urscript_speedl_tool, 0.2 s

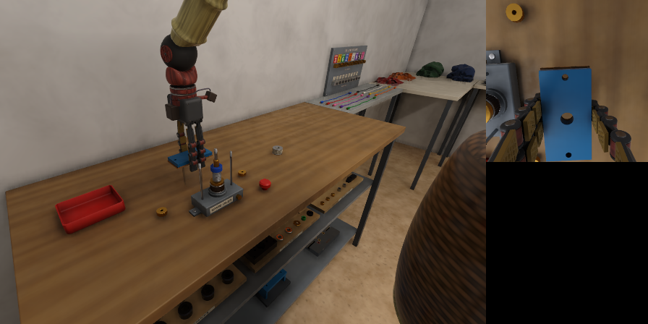R -146 327 604, 0 100 1, -68 -1 73, 54. Camera 409, 1 49 87, 100 -1 0

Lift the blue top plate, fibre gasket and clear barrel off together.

speedl(in_tool([0.000, -0.005, 0.004, 0.01, 0.00, 0.00]), a=5)
rq_move(128)
